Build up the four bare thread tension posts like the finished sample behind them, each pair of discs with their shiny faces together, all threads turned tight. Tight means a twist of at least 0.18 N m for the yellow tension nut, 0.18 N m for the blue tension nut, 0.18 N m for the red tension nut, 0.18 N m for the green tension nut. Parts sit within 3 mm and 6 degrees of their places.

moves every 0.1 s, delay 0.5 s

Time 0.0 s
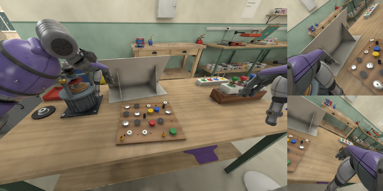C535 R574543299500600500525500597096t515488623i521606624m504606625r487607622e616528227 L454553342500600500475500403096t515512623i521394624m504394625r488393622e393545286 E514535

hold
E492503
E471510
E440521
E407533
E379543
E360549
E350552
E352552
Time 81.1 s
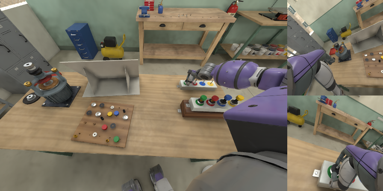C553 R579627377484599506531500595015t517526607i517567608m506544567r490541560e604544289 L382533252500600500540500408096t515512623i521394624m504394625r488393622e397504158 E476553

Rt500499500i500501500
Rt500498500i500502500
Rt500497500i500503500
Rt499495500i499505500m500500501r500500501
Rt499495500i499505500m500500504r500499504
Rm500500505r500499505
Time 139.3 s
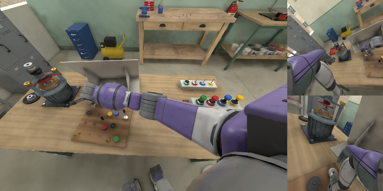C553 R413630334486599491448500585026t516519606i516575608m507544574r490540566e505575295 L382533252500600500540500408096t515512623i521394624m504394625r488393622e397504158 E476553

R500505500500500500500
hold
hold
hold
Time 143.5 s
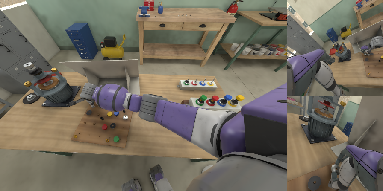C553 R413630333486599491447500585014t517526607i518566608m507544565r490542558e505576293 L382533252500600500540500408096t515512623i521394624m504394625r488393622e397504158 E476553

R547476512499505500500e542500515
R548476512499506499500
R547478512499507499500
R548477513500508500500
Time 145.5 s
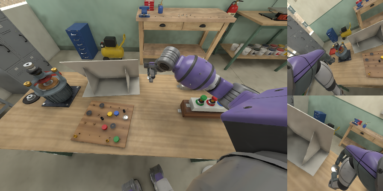C553 R509599357483599499489500599014t517526607i518566608m507544565r490542558e582569297 L382533252500600500540500408096t515512623i521394624m504394625r488393622e397504158 E476553

R551513511500508499500
R552511511500508499500
R552511510500508500500
R552509510500508500500
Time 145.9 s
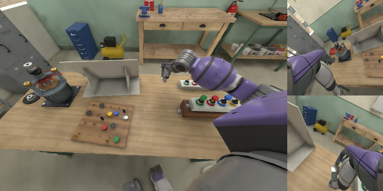C553 R530604363483599501502500600014t517526607i518566608m507545565r490542557e595563290 L382533252500600500540500408096t515512623i521394624m504394625r488393622e397504158 E476553

R552507509500508500500
R553506509500508500500
R553505508500507499500
R552505507500506499500
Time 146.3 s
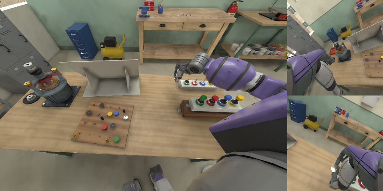C553 R552609367484599502514500599015t517526607i518566608m507545565r490542557e604554284 L382533252500600500540500408096t515512623i521394624m504394625r488393622e397504158 E476553

R553503507500505500500
R552502506500503500500
R549502506
R542504505
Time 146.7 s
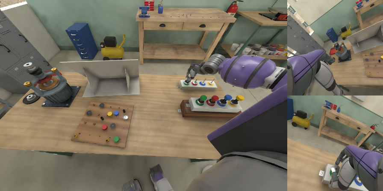C553 R575613371484599504525500597015t517526607i518566608m507545565r490542557e609544281 L382533252500600500540500408096t515512623i521394624m504394625r488393622e397504158 E476553

R529507504
R516508502
R505506500
R501502500
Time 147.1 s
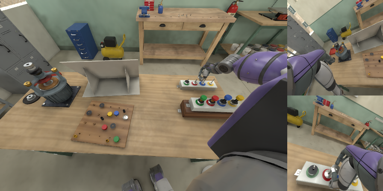C553 R598614374484599505531500595015t517526607i518566608m507545565r490542557e611535281 L382533252500600500540500408096t515512623i521394624m504394625r488393622e397504158 E476553

hold
R500500500
hold
R500501500
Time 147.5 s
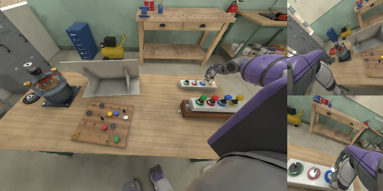C553 R608617375484599505531500595015t517526607i518566608m507545565r490542557e611539280 L382533252500600500540500408096t515512623i521394624m504394625r488393622e397504158 E476553

R500502500
R500503500
R500503500
R500503500
R500503500
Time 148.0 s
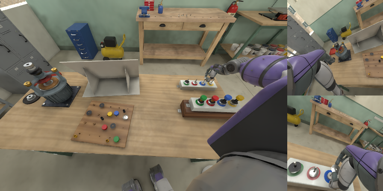C553 R608617375484599505531500595015t517526607i518566608m507545565r490542557e611540280 L382533252500600500540500408096t515512623i521394624m504394625r488393622e397504158 E476553

R500503500
R500503500
R500504500
R500505500
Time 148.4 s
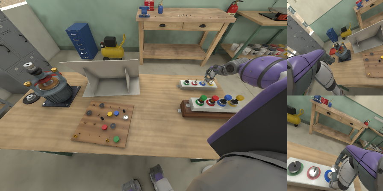C553 R609618375484599505531500595015t517526607i518566608m507545565r490542557e610541280 L382533252500600500540500408096t515512623i521394624m504394625r488393622e397504158 E476553

R500506500
R500506500
R500506500
R500506500
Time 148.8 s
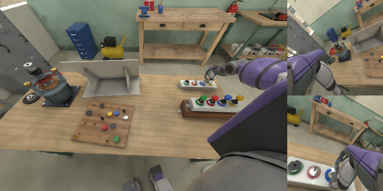C553 R609619375484599505531500595015t517526607i518566608m507545565r490542557e610543280 L382533252500600500540500408096t515512623i521394624m504394625r488393622e397504158 E476553

R500506500
R500505500
R500505500
R500506500
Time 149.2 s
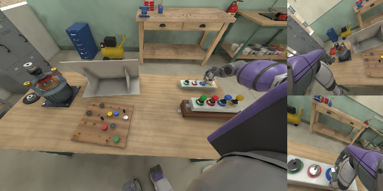C553 R609622375484599505531500595015t517526607i518566608m507545565r490542557e609545280 L382533252500600500540500408096t515512623i521394624m504394625r488393622e397504158 E476553

R500506500
R500505500
R500505500
R500506500
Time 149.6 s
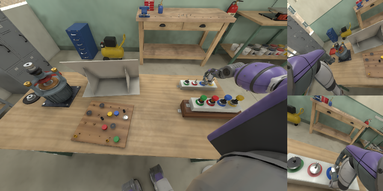C553 R608624375484599505531500595015t517526607i518566608m507545565r490542557e609548280 L382533252500600500540500408096t515512623i521394624m504394625r488393622e397504158 E476553

R500505500
R500504500
hold
R500502500
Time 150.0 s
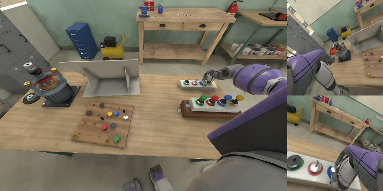C553 R608627375484599505531500595015t517526607i518566608m507545565r490542557e608550280 L382533252500600500540500408096t515512623i521394624m504394625r488393622e397504158 E476553

hold
hold
hold
Rt499501499i500497499
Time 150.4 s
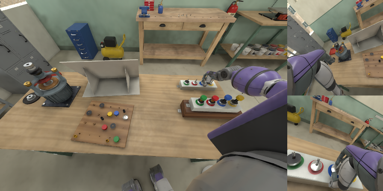C553 R608629375484599505531500595015t517526607i518566608m507545565r490542557e607552280 L382533252500600500540500408096t515512623i521394624m504394625r488393622e397504158 E476553

Rt499500500i500499500
Rt500499500i500501500
Rt500498500i500502500
Rt500497500i500503500
Rt500496500i500505500m500500502r500499501
Rt500494500i499507499m500499505r500499505
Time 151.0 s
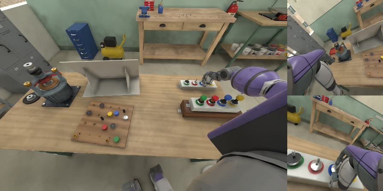C553 R608629375484599505531500595015t517526607i518566608m507545565r490542557e607552281 L382533252500600500540500408096t515512623i521394624m504394625r488393622e397504158 E476553

Rm500499507r500499505
Rr500499506
Rm500500504r500499504
R500496500r500499503
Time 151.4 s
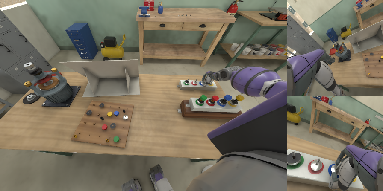C553 R608629375484599505531500595018t516524607i517568608m507545565r490542557e607552281 L382533252500600500540500408096t515512623i521394624m504394625r488393622e397504158 E476553

R500490500m500500502
R500480500r500500501
R500469500e510467500
R495468500
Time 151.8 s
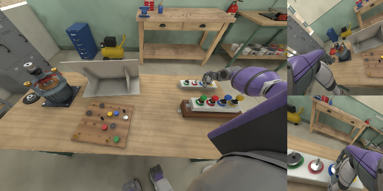C553 R608629375484599505531500595026t516518607i516575608m507544571r490541562e607552281 L382533252500600500540500408096t515512623i521394624m504394625r488393622e397504158 E476553

R486475499
R474486497
R462495495
R453500493
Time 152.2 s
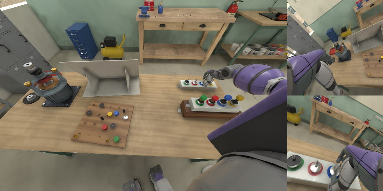C553 R609625375484599505531500595026t516518607i516575608m507544574r490540565e608548280 L382533252500600500540500408096t515512623i521394624m504394625r488393622e397504158 E476553

R447500491500501501500
R445500489
R445500488500501500500
R447502486500501500500
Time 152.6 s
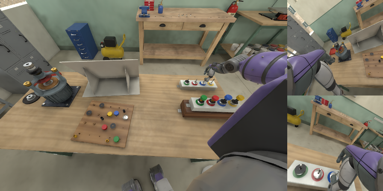C553 R603614374485599505531500595026t516518607i516575608m507544574r490540566e611535281 L382533252500600500540500408096t515512623i521394624m504394625r488393622e397504158 E476553

R446502484500501500500
R447502482500501501500
R448503480500501501500
R450504478500501500500e481530505
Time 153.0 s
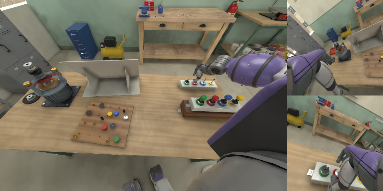C553 R581614371484599505532500595026t516518607i516575608m507544574r490540566e611540281 L382533252500600500540500408096t515512623i521394624m504394625r488393622e397504158 E476553

R451505477499501500500e478529506
R451505474499501500500e475530505
R453505473500501500500e474531503
R453505471500501500500e471530503
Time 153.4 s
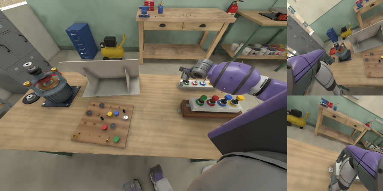C553 R558614364484599506533500594026t516518607i516575608m507544574r490540566e606554281 L382533252500600500540500408096t515512623i521394624m504394625r488393622e397504158 E476553

R454506470
R455506470500501500500
R454507469
R454506469500501500500e461525500
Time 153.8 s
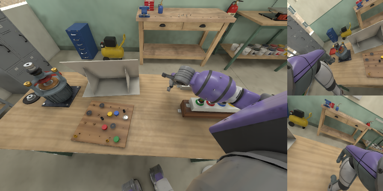C553 R537616355485599506535500594026t516518607i516575608m507544574r490540566e596568283 L382533252500600500540500408096t515512623i521394624m504394625r488393622e397504158 E476553

R455506469e460522499
R454506470499501501500e458520497
R454506470499501501500e456518495
R455506469500501500500e456515494
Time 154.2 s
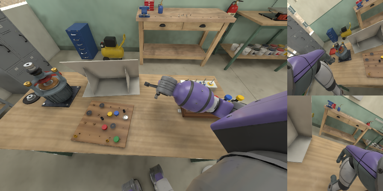C553 R516619342485599506537500593026t516518607i516575608m507544574r490540566e583581284 L382533252500600500540500408096t515512623i521394624m504394625r488393622e397504158 E476553

R456507469e456513492
R457508472e458510490
R461512474e463508488
R472514481e475505489
